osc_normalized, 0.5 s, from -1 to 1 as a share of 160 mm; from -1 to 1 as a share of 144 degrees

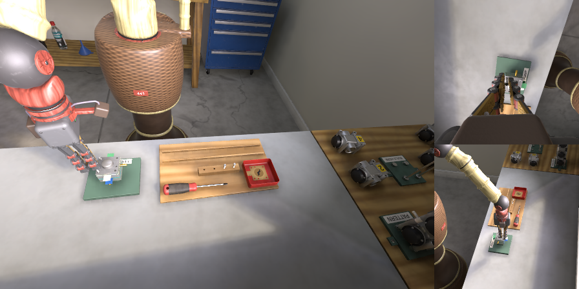R 638 -60 134, -1 2 -100, -97 -26 0, 9. Camera 952 172 601, -61 17 -77, 12 98 13

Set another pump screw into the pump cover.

[0.001, -0.004, -0.050, 0.000, 0.000, 0.000, 0.87]
